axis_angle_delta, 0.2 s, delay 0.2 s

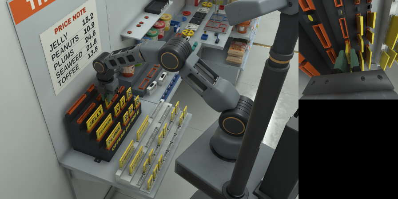R 611 145 1002, 1 0 -100, -95 -32 -1, 15. Base. Camera -229 786 1897, 51 -56 -66, -74 -67 0

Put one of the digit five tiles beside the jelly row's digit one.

position: -1.4 0.4 2.4; gripper: 2.0
base: 0.0 0.0 0.0
